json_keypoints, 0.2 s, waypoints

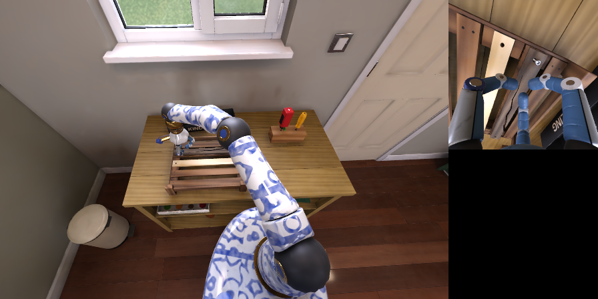R 484 457 81, -1 0 -100, 100 10 -1, 20, tips 0 -18 132, 15 9 132, -16 9 132. Base. Camera 11 164 809, 57 10 -82, 17 -99 0
{"arm": {"points": [485.0, 457.6, 200.6, 464.6, 455.3, 80.7, 504.1, 459.2, 80.5], "thumb": [0.0, -17.9, 132.5], "index": [15.1, 8.6, 132.2], "middle": [-15.8, 9.2, 132.2]}, "base": [0.0, 0.0, 0.000]}

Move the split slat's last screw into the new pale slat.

{"arm": {"points": [484.5, 485.5, 195.2, 465.2, 484.0, 75.2, 504.4, 487.9, 75.3], "thumb": [0.0, -17.6, 132.5], "index": [15.3, 8.6, 132.2], "middle": [-15.4, 8.5, 132.1]}, "base": [-0.2, 0.1, 0.000]}
